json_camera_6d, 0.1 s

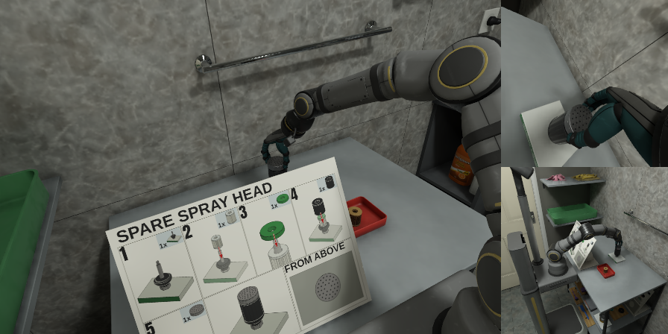R 74 -13 818, 11 83 54, -73 -30 61, 47, tips 12 11 105, 18 70 105, 3 71 105. Base. Camera 575, -10 -83 -55
{"arm": {"position": [0.074, -0.013, 0.818], "rotation": [-0.673, 0.467, -0.574, -0.731, -0.299, 0.613], "gripper": 0.047, "thumb": [0.012, 0.011, 0.105], "index": [0.018, 0.070, 0.105], "middle": [0.003, 0.071, 0.105]}, "base": [0.000, 0.000, 0.000]}

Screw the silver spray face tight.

{"arm": {"position": [0.075, -0.013, 0.818], "rotation": [-0.957, 0.237, -0.166, -0.267, -0.500, 0.824], "gripper": 0.032, "thumb": [0.013, 0.018, 0.104], "index": [0.018, 0.064, 0.105], "middle": [0.003, 0.066, 0.105]}, "base": [0.000, 0.000, 0.000]}
